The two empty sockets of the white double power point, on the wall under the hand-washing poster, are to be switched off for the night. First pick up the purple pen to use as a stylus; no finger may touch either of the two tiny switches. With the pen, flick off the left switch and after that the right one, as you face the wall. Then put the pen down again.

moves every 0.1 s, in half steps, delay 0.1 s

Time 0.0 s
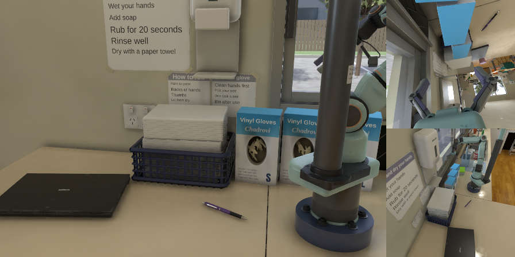C517 R592531504430569521478507403092e636492427

hold
R490500490502494498500
R474502473503486495493
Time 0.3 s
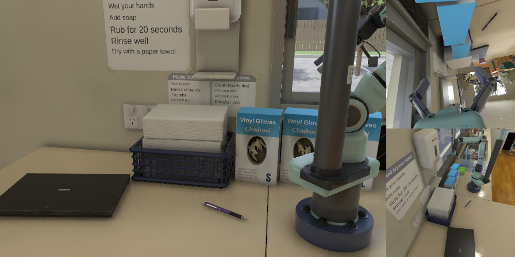C517 R591531504430569520479507403092e635492426

R455506453508474492500
R439508436512462487493
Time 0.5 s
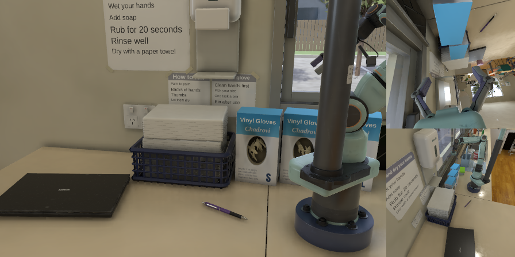C517 R588531500431570516486509401085e634491425

R423510419517448482500
R412512407520432479495
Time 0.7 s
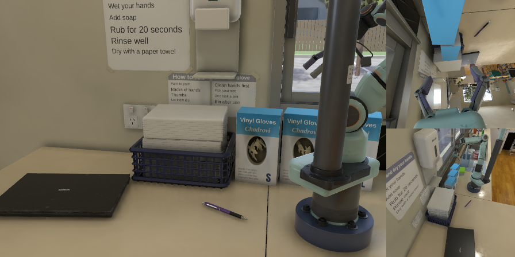C517 R581532492433573510502515401079e632489422

R407516402526418478500
R407518404528408478495
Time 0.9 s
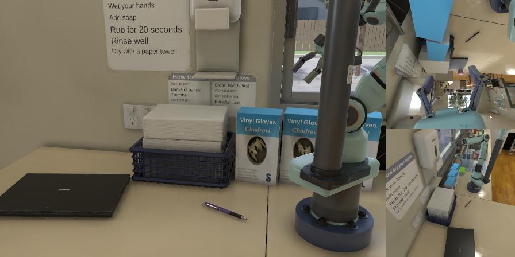C517 R572533483437578499528521406075e629487421

R412518409530402479500
R415520412533398483496
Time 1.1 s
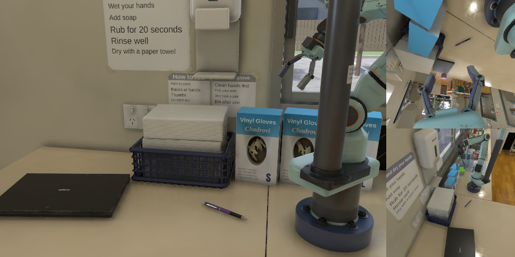C517 R565535477443582491550526417070e627486422

R418522418534396486500
R421524419534396488495
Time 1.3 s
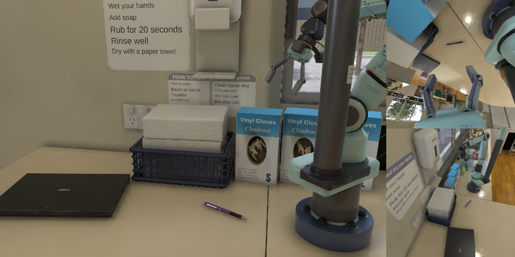C517 R555537467455587481581530449066e622482426

R421526421535396490500
R419530421535396492495
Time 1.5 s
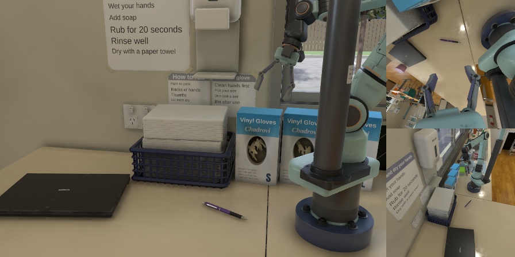C517 R548540459466591478594531482061e617478429

R415540422536398494500
R413550421536400498494
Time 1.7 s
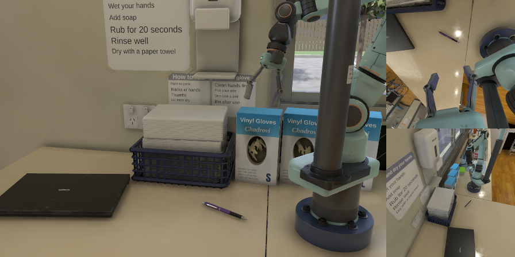C517 R540543452476595479594528517056e609475432

R412568427537406500500
R417588438537414500496
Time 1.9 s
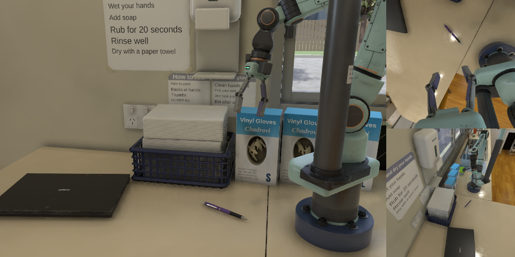C517 R534547446481597482587525542050e605474433

R437610467534434499500
R463626500533456499500
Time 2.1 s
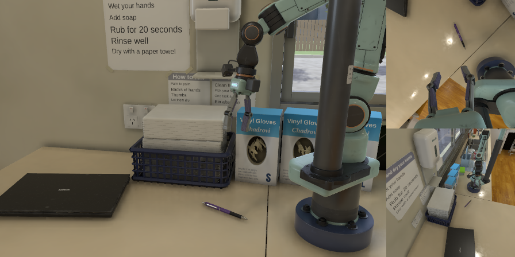C517 R527556441485598489573518566046e594472434

R488634527528476498500
R501636543526488496500
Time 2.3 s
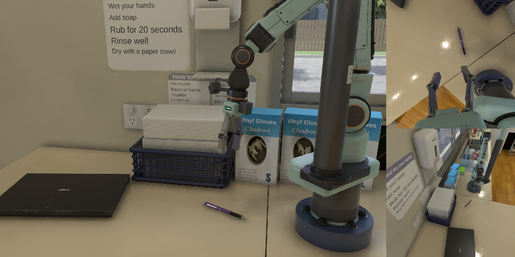C517 R524569442487599497564510576046e581471434

R506630548520494498500e354540505
R508622547512498499500e359554510
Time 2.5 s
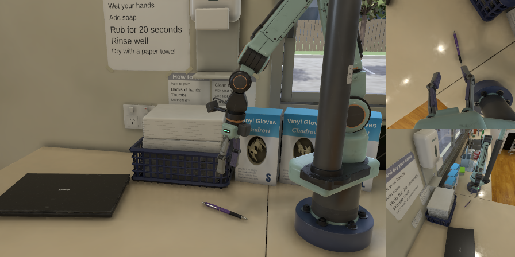C517 R525585447489599506561502579046e561475435

R508598537
R505572523
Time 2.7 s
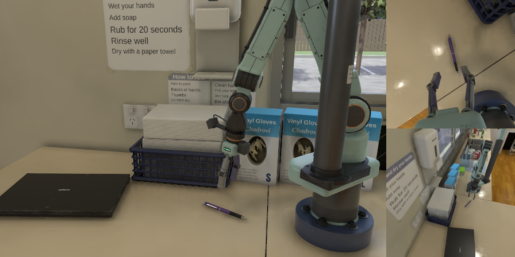C517 R526595451489599508561500579046e549480436

R502542510
R501520504
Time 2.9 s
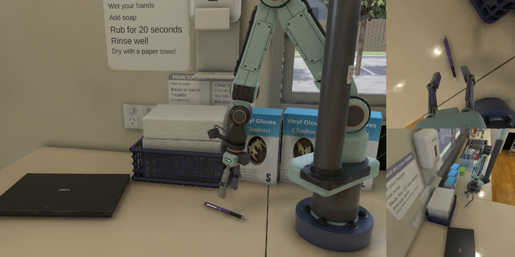C517 R526600452489599508561500579046e543484437

hold
R500502500
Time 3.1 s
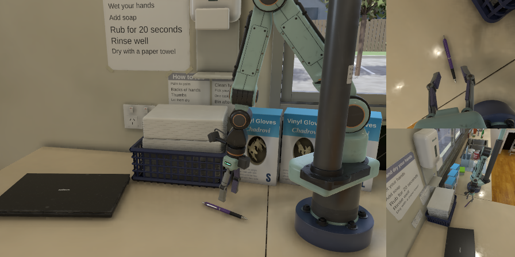C517 R526601452489599508561501579046e543484438

hold
hold
R500502500502500500500
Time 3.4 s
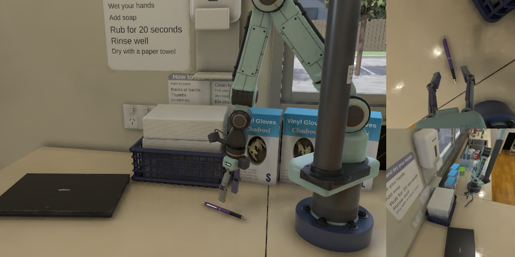C517 R526601452489599508561501579046e542485438

R500516500505502503500
R500532498506502507484
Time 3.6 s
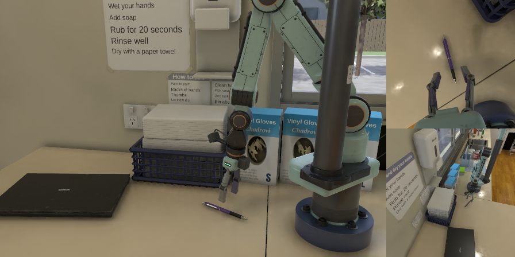C517 R526601452489599509561500579046e542485438

R500544498506502507500
R500544500506502507500
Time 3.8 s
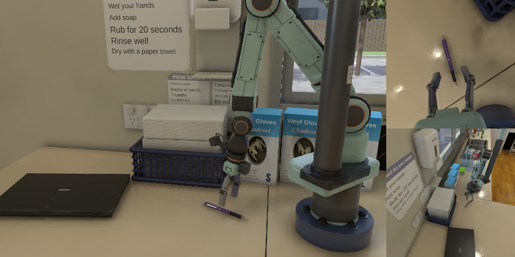C517 R526605452486598511562500578046e539487437

R498538500
R498528500
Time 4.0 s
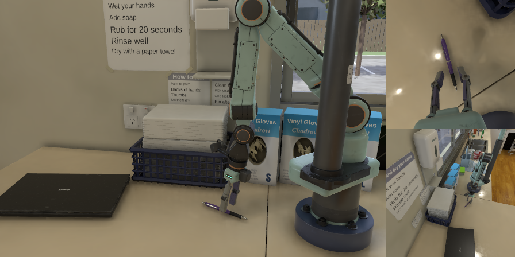C517 R526610452484598513563500578030e533493437

R498516500
R500506502500500500470
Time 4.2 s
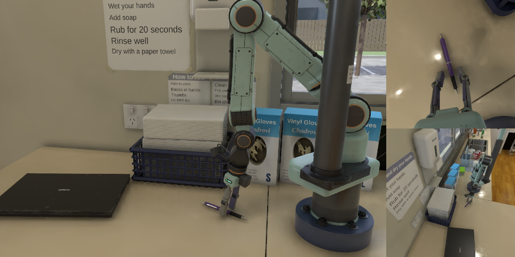C517 R526611452484598513563500578030e531494437

R500502500
hold
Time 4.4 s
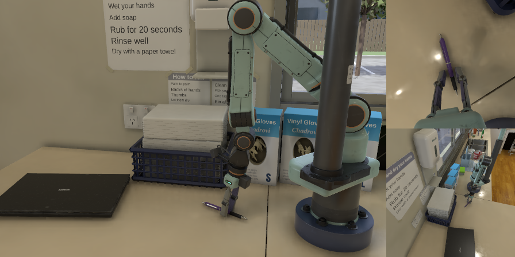C517 R526612452484598513563500578009e531495437

hold
hold
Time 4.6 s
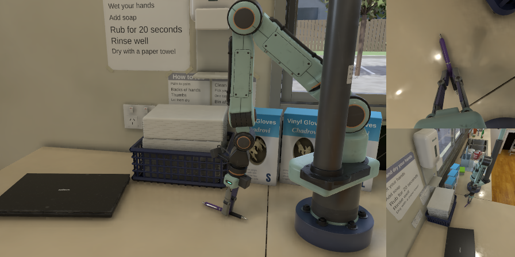C517 R526612452484598513563500578009e531495437

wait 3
R489482498
R478460493500500502500
R459430493499502506500
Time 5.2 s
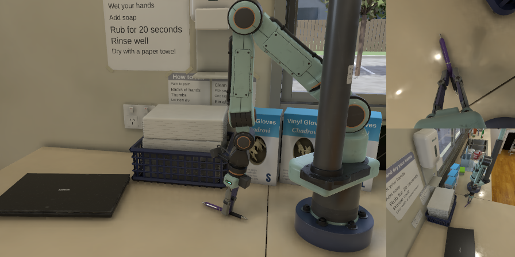C517 R524610452484598513563500578009e534492436

R447412493498506511500
R435396502497514515500
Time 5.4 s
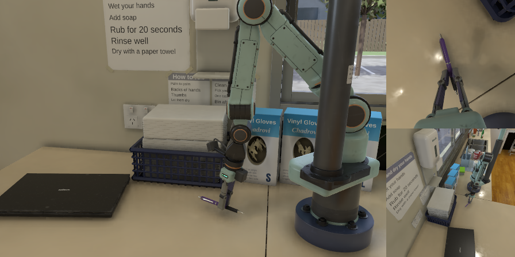C517 R522605451483598513563501578009e537489436

R429390513498520519500
R421384530497530523500
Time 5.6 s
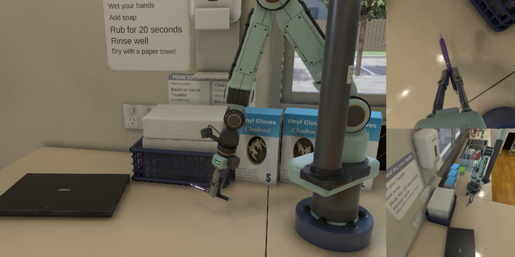C517 R516596451479597513566504575009e546482435

R415384541494536528500
R411386552491542533500
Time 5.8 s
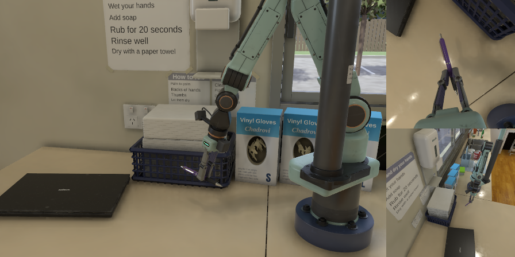C517 R507582454472595515573512567009e557476435

R411390560490544537500
R408404573490548539500
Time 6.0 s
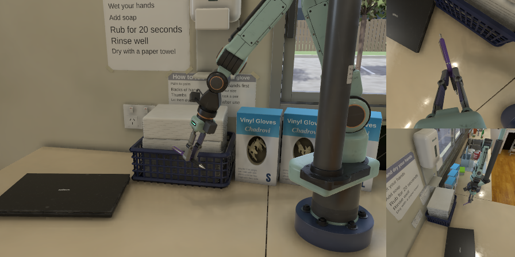C517 R500574458466593516579519559009e559476435

R405420588488550539500
R402440603489550541500
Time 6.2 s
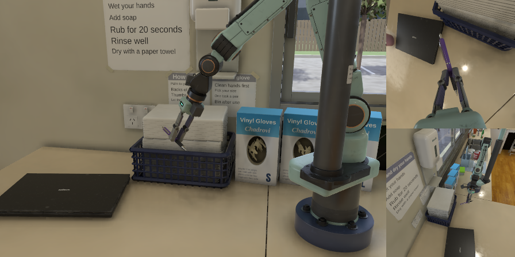C517 R489562466455587520584534541009e560475437

R404454613487548542500e444526527
R405470619487546544500
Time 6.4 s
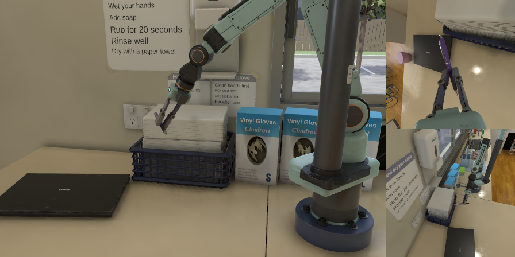C517 R482558474449583523585544529009e558476439

R406480623487544542500
R409492626487542542500
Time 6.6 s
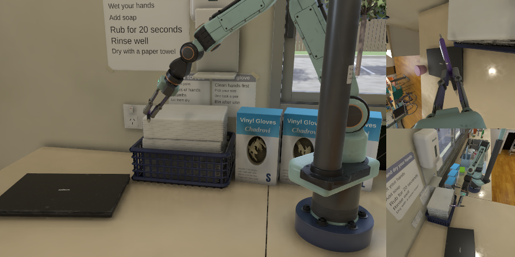C517 R473554485442577528582556514009e552479442

R411498628486538540500
R414506629488534537500
